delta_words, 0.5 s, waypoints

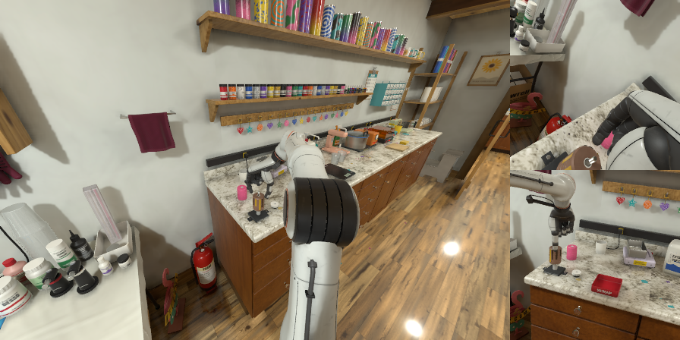R 18 456 670, 0 100 -1, -86 1 50, 40, tips 21 24 176, 21 108 178, 9 62 105, -14 57 94, -30 55 84. Base. Camera 599, 0 45 89, 100 0 0

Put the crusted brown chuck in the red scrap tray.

R down 26 tipaway 0 close 11t500508500i500494500m499500500r500500500l501500500 B500500500
